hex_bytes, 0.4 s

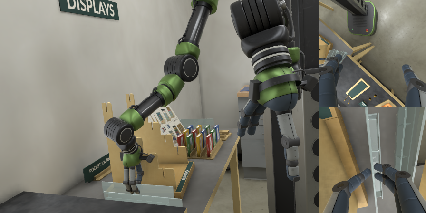R -133 435 958, -1 100 -4, -37 -4 -93, 6, tips 0 -12 145, 12 11 147, -12 10 147. L 176 179 506, -6 97 25, 20 26 -94, 126, tips 0 75 145, 12 -74 147, -12 -74 147. Base. Camera 504, -2 16 99, 99 11 0

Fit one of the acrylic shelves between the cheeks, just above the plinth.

8077FF80B800800800FFF80085B7DE8007B67DF8007B97E1800800800800800800000800800800800800800800800800800800800
